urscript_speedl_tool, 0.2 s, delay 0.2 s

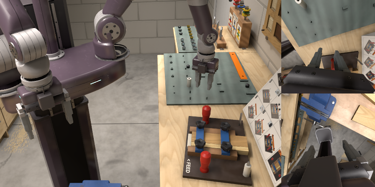R -257 468 591, 0 100 0, -84 0 -55, 94. L 239 647 1053, 1 100 -1, 86 -1 -51, 40. Base. Camera 1630, -2 54 84, 100 4 0

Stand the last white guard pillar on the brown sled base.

speedl(in_tool([-0.002, 0.000, 0.000, 0.00, 0.00, 0.00]), a=5) # right
rq_move(0) # right
speedl(in_tool([0.173, -0.164, 0.029, 0.02, 0.00, 0.05]), a=5) # left
rq_move(147) # left
set_base([0.000, 0.000, 0.00])
